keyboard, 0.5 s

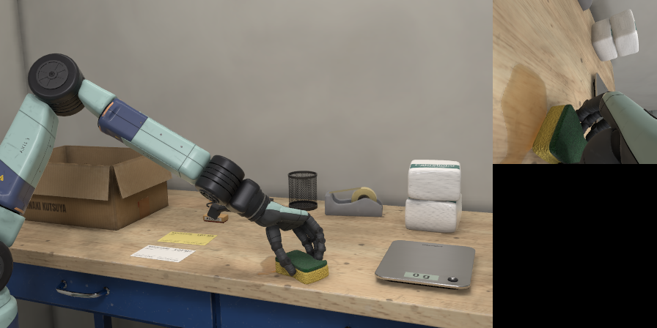R 96 415 1070, 37 86 -34, 76 -7 65, 46, tips 14 14 125, 21 76 126, 4 73 125, -13 69 122, -28 69 109. Camera 1338, -1 19 98, 100 4 0

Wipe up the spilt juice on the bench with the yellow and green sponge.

> a67 w30 x15
